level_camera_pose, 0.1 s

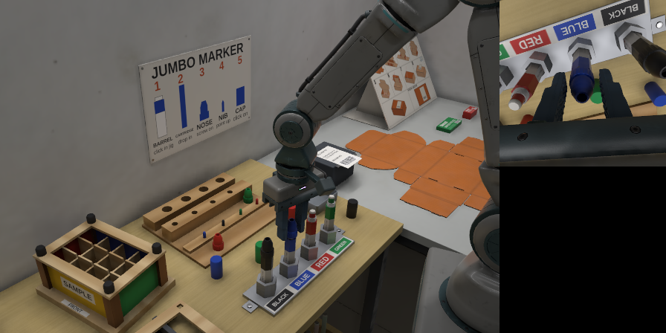R 80 542 713, -1 100 0, -81 -1 -58, 33. Camera 652, 0 49 87, 100 0 0
R520636428499600500419499442033

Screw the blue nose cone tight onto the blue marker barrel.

R520636428500600500447500415033
